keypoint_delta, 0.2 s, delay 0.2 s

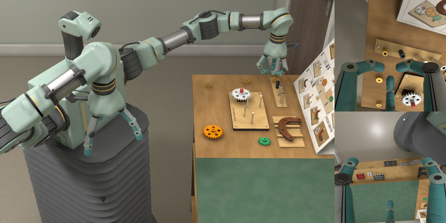R -163 852 968, 0 100 0, 59 0 81, 142, tips 0 -82 147, 71 41 147, -71 41 147. L 415 1101 1619, -1 100 -1, 68 0 -73, 27, tips 0 21 132, 18 -11 132, -18 -11 133. Base. Camera 1163, 0 63 78, 100 1 0

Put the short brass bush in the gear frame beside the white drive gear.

R500500500500500500500500500 L519521517506501498500501504t500500500i500500500m500500500 B500500500
